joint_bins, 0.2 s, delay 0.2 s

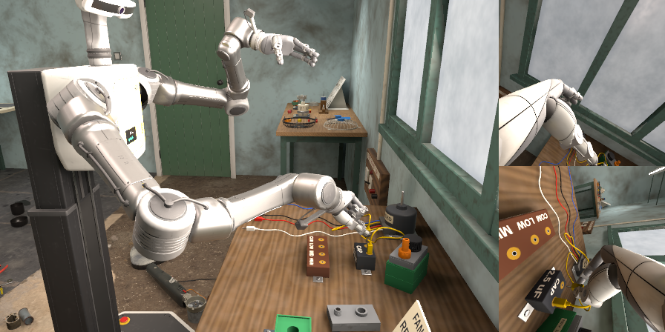R joints 41 48 -48 95 56 -32 -48, 774 -211 88, 71 -5 -71, 12 99 6, 0, tips 17 39 133, 17 61 135, 7 49 66, -11 47 59. L joints 61 46 -22 134 41 -92 119, 625 103 513, 41 -77 -49, -89 -46 -3, 104, tips 9 10 133, 25 -112 135, 7 -113 135, -11 -113 131. Torso joints 729. Base. Camera 508 -1086 547, -3 95 -30, 100 3 -2

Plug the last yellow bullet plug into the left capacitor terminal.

128 127 128 128 127 128 129 0 128 128 128 128 128 128 128 128 128 128 128 128 128 128 128 128 128 128 128 255 128 128 128 128 128 128 128 128 128 128 128 128 128 128 128 128
